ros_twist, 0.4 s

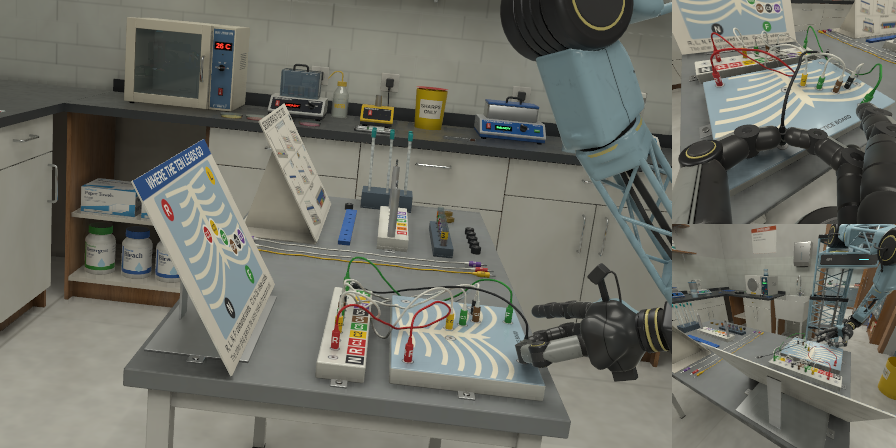R 427 19 851, 68 -62 -40, -67 -74 1, 3, tips 0 -16 158, 30 95 176, 0 11 162, -30 95 176. Camera 909 1137 1298, -15 -96 -24, -99 13 9

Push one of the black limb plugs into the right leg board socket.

twist: {linear: {x: -0.002, y: -0.002, z: -0.013}, angular: {x: 0.00, y: 0.00, z: 0.00}}
gripper: {position: 0.000}
thumb: {thumb_x: 0.000, thumb_y: 0.000, thumb_z: 0.000}
index: {index_x: 0.000, index_y: 0.000, index_z: 0.000}
middle: {middle_x: 0.000, middle_y: 0.000, middle_z: 0.000}
ring: {ring_x: 0.000, ring_y: 0.000, ring_z: 0.000}
